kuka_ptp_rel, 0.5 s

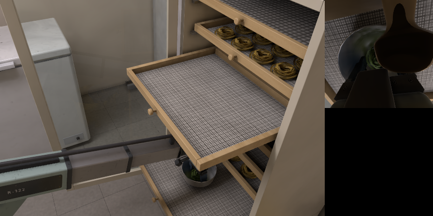R joints -45 76 188 187 0 -69 0, 667 627 29, 10 10 -99, 71 -71 0, 76. Camera 779 -225 1111, -25 73 -63, 95 32 0

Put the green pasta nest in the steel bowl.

PTP_REL {A1 0.00, A2 2.82, A3 -9.8, A4 -9.8, A5 0.01, A6 -2.82, A7 0.00}
GRIP(75.5)
